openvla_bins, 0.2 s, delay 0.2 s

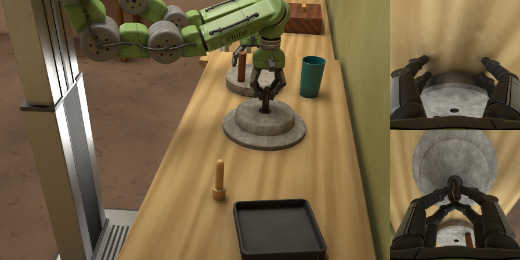R 216 -113 1288, 1 84 54, -100 0 1, 15, tips 18 -16 146, 18 15 146, -18 5 146, -18 -5 146. L 219 -249 1675, 1 90 44, 100 0 -1, 101, tips 18 59 146, 18 -58 147, -18 -58 147, -18 59 147. Base. Camera 1646, -1 -84 -54

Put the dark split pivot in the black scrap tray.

128 120 123 128 128 128 0 128 128 128 128 128 128 128 128 128 128 128 128 128 128 128 128 128 128 206 128 128 128 128 128 128 128 128 128 128 128 128 128 128 128
